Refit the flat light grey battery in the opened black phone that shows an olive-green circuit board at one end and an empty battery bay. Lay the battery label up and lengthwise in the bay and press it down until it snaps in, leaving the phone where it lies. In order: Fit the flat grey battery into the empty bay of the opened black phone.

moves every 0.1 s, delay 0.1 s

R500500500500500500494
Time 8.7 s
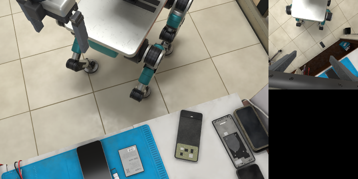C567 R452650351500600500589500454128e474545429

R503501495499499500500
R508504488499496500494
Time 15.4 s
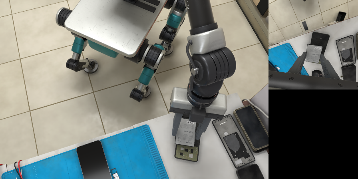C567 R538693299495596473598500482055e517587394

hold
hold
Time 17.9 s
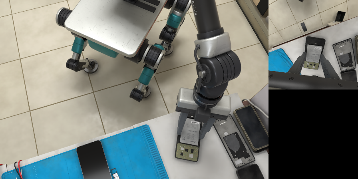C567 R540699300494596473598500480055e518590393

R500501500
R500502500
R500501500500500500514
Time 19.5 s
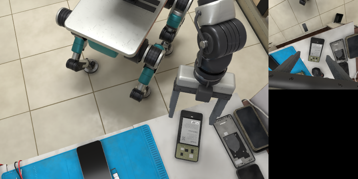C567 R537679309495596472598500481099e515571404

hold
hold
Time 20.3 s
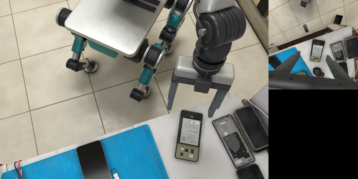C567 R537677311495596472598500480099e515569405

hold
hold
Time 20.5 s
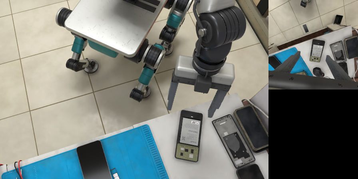C567 R537677311495596472598500480099e515569405

done
